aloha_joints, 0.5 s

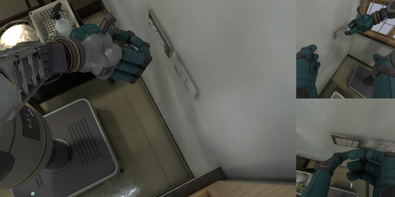R joints -2 30 24 145 41 -49 45, 615 4 1178, 74 15 -66, 20 -98 0, 0, tips 0 0 232, 37 18 173, 0 18 174, -37 18 173. L joints 46 5 -5 126 45 71 -46, 455 327 1298, 40 -78 -48, -86 -50 10, 202, tips 0 120 232, 37 -117 234, 0 -117 234, -37 -117 234. Torso joints 243. Camera 492 -380 1945, 10 26 -96, 90 -44 -3
[0.798, 0.091, -0.090, 2.195, 0.789, 1.238, -0.811, 1.00, 0.000, 0.120, 0.232, 0.037, -0.117, 0.234, 0.000, -0.117, 0.234, -0.037, -0.117, 0.234, -0.041, 0.516, 0.413, 2.537, 0.715, -0.850, 0.788, 0.00, 0.000, 0.000, 0.232, 0.037, 0.018, 0.173, 0.000, 0.018, 0.174, -0.037, 0.018, 0.173, 0.243]

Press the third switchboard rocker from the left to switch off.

[0.798, 0.091, -0.090, 2.195, 0.790, 1.237, -0.811, 1.00, 0.000, 0.120, 0.232, 0.037, -0.117, 0.234, 0.000, -0.117, 0.234, -0.037, -0.117, 0.234, -0.019, 0.526, 0.392, 2.486, 0.693, -0.806, 0.759, 0.00, 0.000, 0.000, 0.232, 0.037, 0.018, 0.174, 0.000, 0.018, 0.174, -0.037, 0.018, 0.174, 0.243]
